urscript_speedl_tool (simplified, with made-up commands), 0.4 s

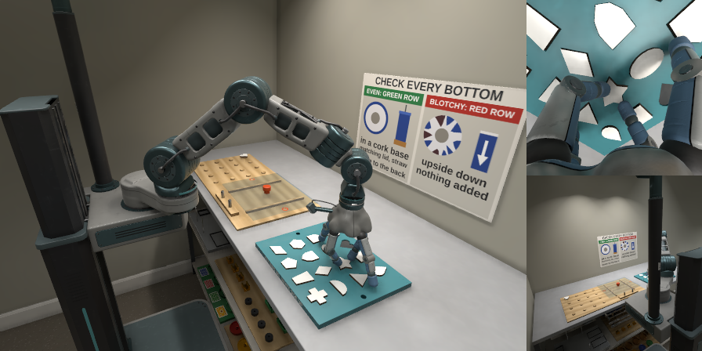R 210 523 655, 0 100 0, 89 0 45, 23, tips 0 -21 158, 100 0 154, 0 21 158, -100 0 155. Base. Camera 558, -1 40 92, 100 1 0

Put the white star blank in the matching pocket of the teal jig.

speedl(in_tool([0.000, 0.000, 0.000, 0.00, 0.00, 0.00]), a=5)
rq_move(203)
set_thumb([0.000, -0.021, 0.006])
set_index([0.036, 0.000, -0.026])
set_middle([0.000, 0.032, 0.011])
set_ring([-0.038, 0.000, -0.029])
set_base([0.000, 0.000, 0.000])
